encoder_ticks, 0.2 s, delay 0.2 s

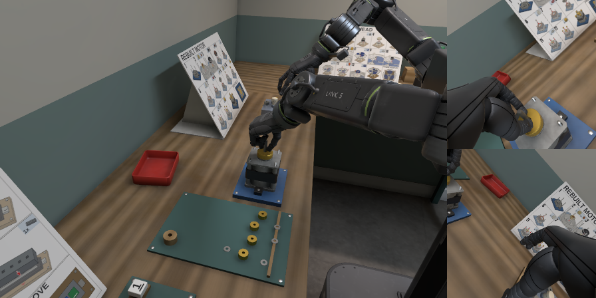R joints 132 47 -115 129 80 -65 75, 452 -118 173, 0 0 -100, 98 18 0, 81, tips 13 -11 103, 20 88 105, 6 90 105, -8 34 56, -18 33 50. L joints 124 53 -123 120 78 -44 63, 504 140 117, -5 -20 -98, -97 24 0, 1, tips 13 -29 104, 13 -49 104, 6 -37 61, -8 -34 55, -18 -32 50. Torso joints 641. Base. Camera 438 774 482, 23 -83 -51, -96 -27 2
3546,2583,738,3517,2954,1307,2898,81,13,-11,103,20,88,105,6,90,105,-8,34,56,-18,33,50,3455,2650,646,3410,2936,1542,2767,1,13,-29,104,13,-49,104,6,-37,61,-8,-34,55,-18,-32,50,641,0,0,2048

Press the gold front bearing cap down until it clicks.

3545,2582,738,3516,2954,1307,2897,81,13,-11,103,20,89,104,6,90,105,-8,34,56,-18,33,49,3443,2648,643,3410,2920,1549,2776,0,13,-32,103,14,-47,104,5,-37,60,-8,-34,54,-17,-33,49,641,0,0,2048
